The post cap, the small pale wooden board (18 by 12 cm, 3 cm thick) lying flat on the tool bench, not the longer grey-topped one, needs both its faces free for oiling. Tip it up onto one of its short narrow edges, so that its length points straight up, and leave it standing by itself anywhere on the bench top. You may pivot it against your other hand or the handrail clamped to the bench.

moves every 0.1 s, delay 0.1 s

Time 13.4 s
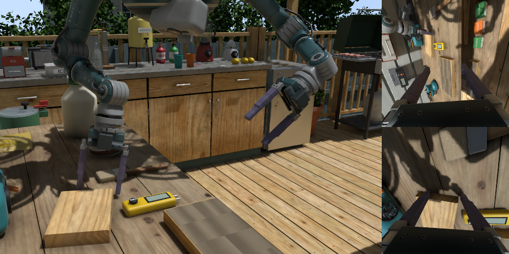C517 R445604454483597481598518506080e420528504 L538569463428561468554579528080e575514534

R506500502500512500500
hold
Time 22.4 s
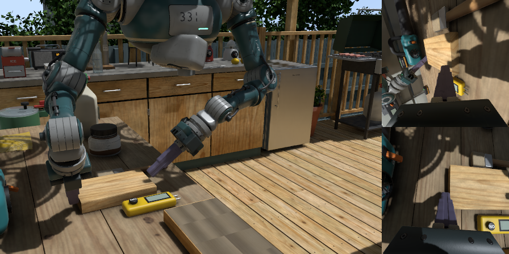C517 R433604441485584552591491541000e427540462 L473597462428561468554579528000e552549524

L491505499
hold
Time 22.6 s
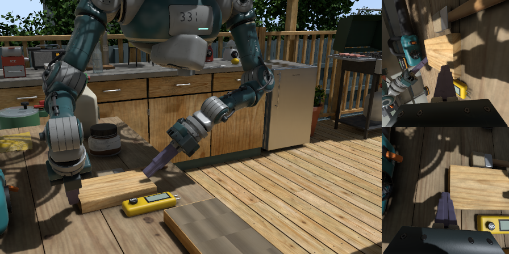C517 R433604441485584552591491541000e427540462 L471598462428561468554579528000e550549523

hold
hold
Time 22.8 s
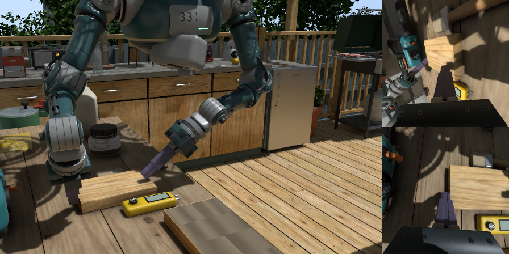C517 R433604441485584552591491541000e427540462 L470598462428561468554579528000e549549523

hold
L500501500
L501503501
L500504501
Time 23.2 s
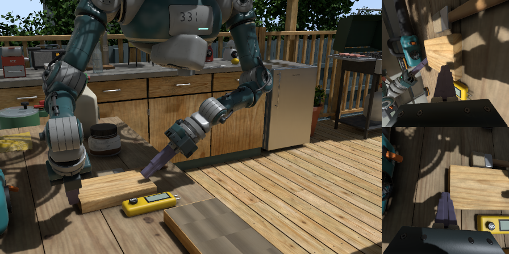C517 R433604441485584552591491541000e427540462 L470598462428561468554579528000e549549523

L500504500
L500504500
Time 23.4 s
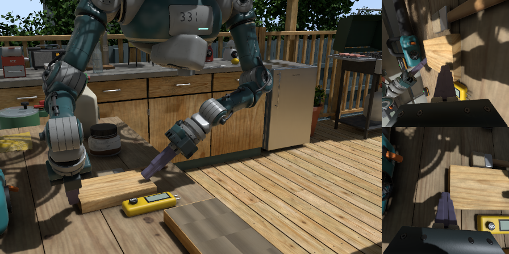C517 R433604441485584552591491541000e427540462 L471599462428561467554579528000e549549523

L501504500
L500500500
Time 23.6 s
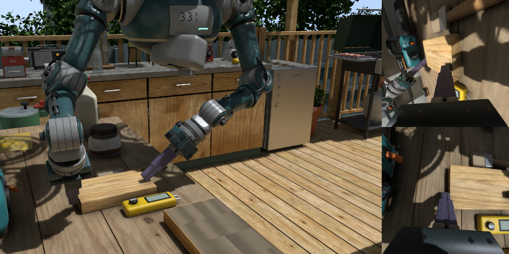C517 R433604441485584552591491541000e427540462 L470599462427561468554579528000e548549523

hold
hold
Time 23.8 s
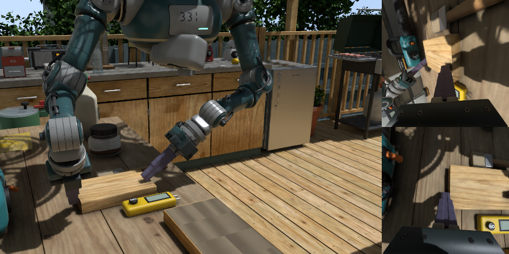C517 R433604441485584552591491541000e427540462 L470599462427561467554580527000e548549523

hold
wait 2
R502499501 L500502500
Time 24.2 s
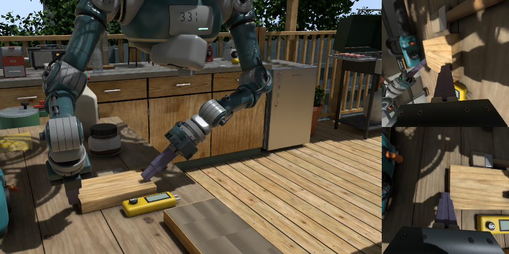C517 R433604441485584552591491541000e427540462 L470599462428561468554579528000e548549523

R504498503 L499504499
R505496503500501500500
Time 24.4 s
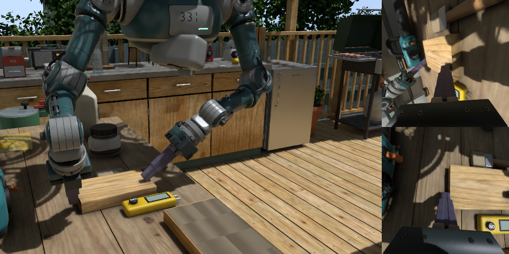C517 R433604441484584551591492541000e427540462 L470599462427561468554579528000e548549523

R505495503e496499501
R506492502500502500500e492496498 L499504500
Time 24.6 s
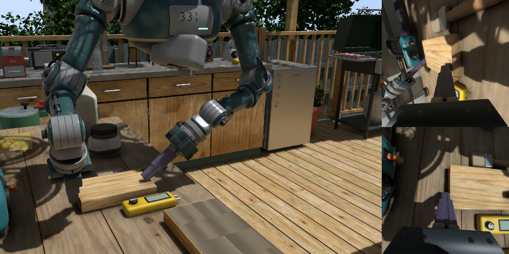C517 R433603442484585551591493540000e427540463 L471599462427561468554579528000e548549523

R506489503500503500500e488493497 L500504500
R507486504500504500500e486491497 L500504500
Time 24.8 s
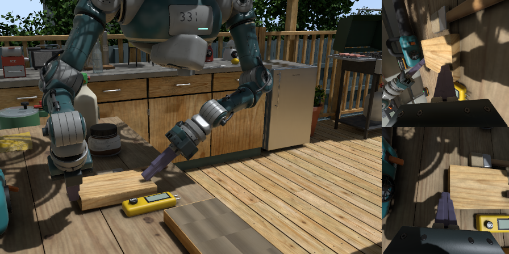C517 R433602442483585550592495539000e425539463 L471599462427561467554579527000e549549523

R508484504500505500500e485489496 L501503500
R509481505500506501500e485488495 L501503501
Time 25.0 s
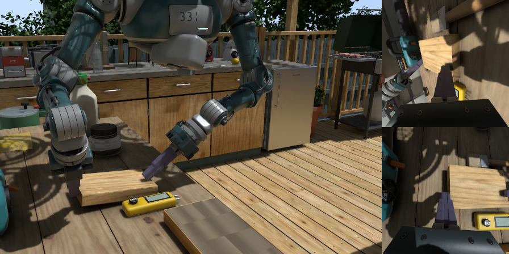C517 R434599442483585550593496537000e422537462 L471599463427561467554579527000e549549524

R511478506499506502500e485486495 L502503501
R514475507499507502500e486484494 L502503501
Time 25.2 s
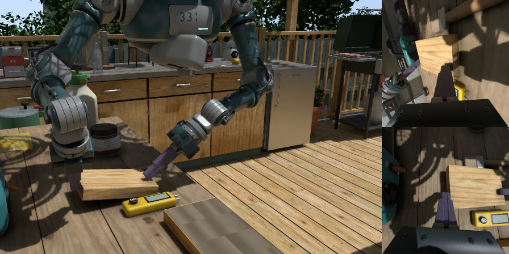C517 R435595443484585550594499533000e419535461 L472599463428561467554579528000e550549524

R516473508499508502500e487483493 L503503501
R519472510499509502500e489483493 L503503502
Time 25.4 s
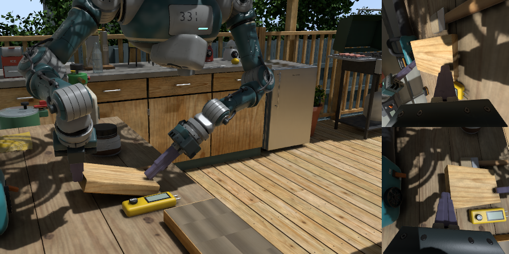C517 R436590444483586549596502529000e416532460 L473599463428561467554579528000e550549524

R521471511498509503500e492484492 L504503502
R525472513498510503500e495485492 L504503502
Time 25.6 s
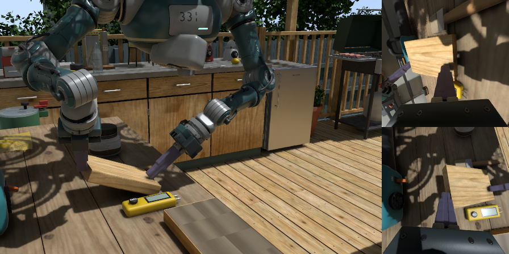C517 R439584445484586548597505523000e414528459 L474599464428561467554579528000e551549525

R527473515498511503500e499486491 L504503502
R529475517498511503500e504489490 L504504502
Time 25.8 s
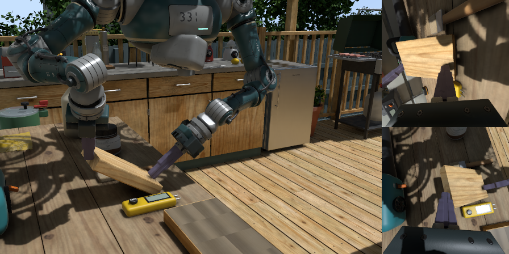C517 R443578447484587547598509517000e412525457 L475599464428561468554579528000e552549526

R531477518498511504500e507491489 L505504503
R534479519498511504500e512495489 L506503503
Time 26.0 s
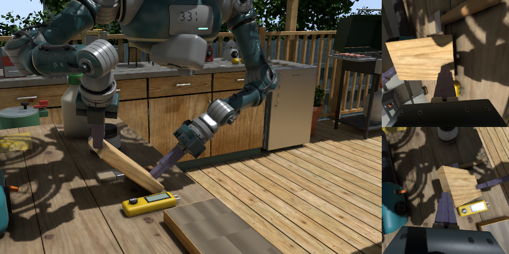C517 R448572450484587546599513509000e413522455 L476599465428561468554579528000e553549526

R536482520498512504500e516496488 L508502504
R536486520498511504500e519496488 L510500505
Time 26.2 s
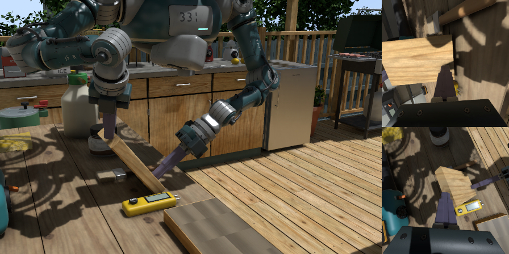C517 R455568453484587546599517502000e415521453 L478600466428561468554579528000e554549527

R534490519498511504500e519494488 L510498506
R532494517498510504500e519492488 L511494506
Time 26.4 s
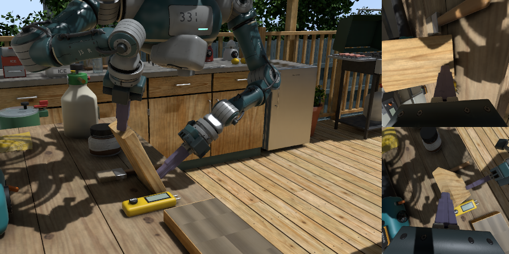C517 R461565457484588545598521495000e418520450 L479600467428561468554579528000e556549528

R530497516498509504500e519493489 L511489506
R527499515498508503500e519492490 L509487504
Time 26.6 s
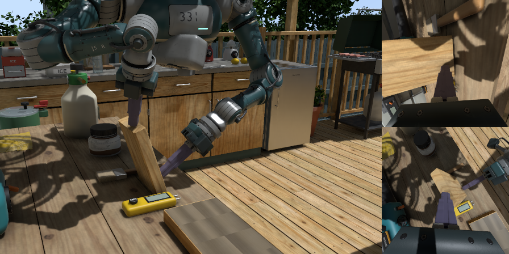C517 R467563460484588545596524488000e422518448 L481598468428561468554579528000e557548529

R523501513498507503500e517494492 L507489504
R518503510498506503500e513497495 L505491503
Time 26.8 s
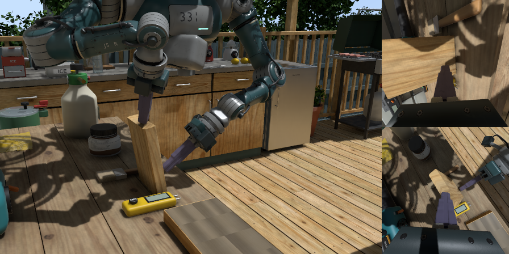C517 R472562463484588545595525483000e427517445 L483596469428561467554579528000e560547531

R514503508499505502500e511496496 L504494502
R508503505499503501500 L502496501
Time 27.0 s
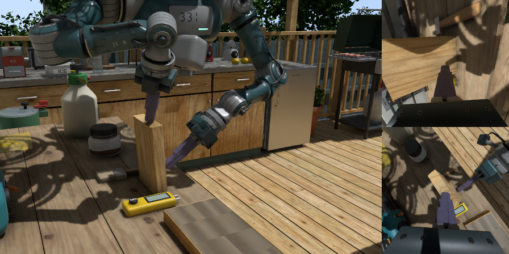C517 R476562465484588544594527480000e430516444 L484594469428561467554579528000e561547531

R504503502
R502500501e500495498
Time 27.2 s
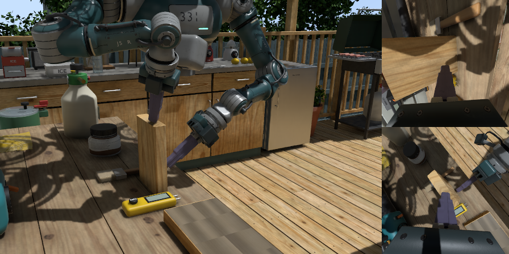C517 R477563466484588544594528478000e431515443 L484593469428561468554579528000e562546532

R501495500500501500500e499490497
R500488500e499486496
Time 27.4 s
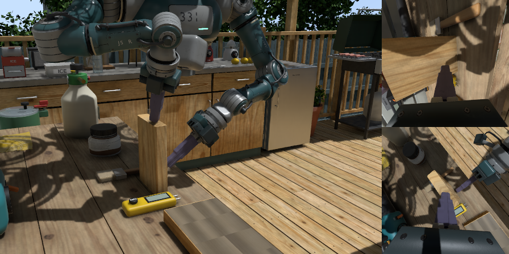C517 R478562466484588544594528478000e432514443 L484593469428561468554579528000e562546532

R500483500e498485496
R500488500e500489497
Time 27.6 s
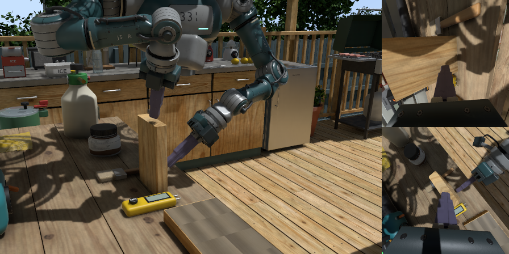C517 R478560466485588544593528477000e432511442 L484593469428561468554579528000e562546532

hold
hold
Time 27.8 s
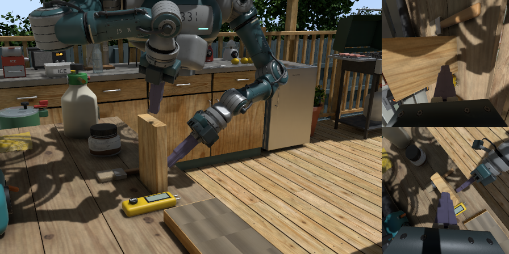C517 R478557466485588544593528477000e431509442 L484593469428561468554579528000e562546532

hold
R504492506501503496540 L516500508500500500540
